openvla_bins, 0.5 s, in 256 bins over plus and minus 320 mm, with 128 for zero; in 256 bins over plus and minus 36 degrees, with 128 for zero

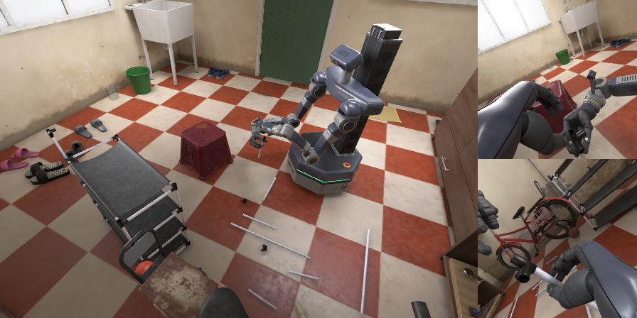R 158 -96 1669, 58 65 -50, -81 36 -46, 7, tips 16 34 124, 24 55 125, 6 56 125, -10 43 56, -22 42 51. L 180 -178 1565, -12 33 94, 71 69 -15, 32, tips 15 -23 124, 24 -70 125, 7 -70 125, -10 -40 66, -21 -39 59. Base. Camera 1392, 1 -74 -67

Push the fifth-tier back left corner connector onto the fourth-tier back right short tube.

123 107 116 122 155 154 0 128 128 128 128 128 128 128 128 128 128 128 128 128 128 128 124 116 118 193 123 91 87 128 128 128 128 128 128 128 128 128 128 128 128 128 128 128 128 128 128
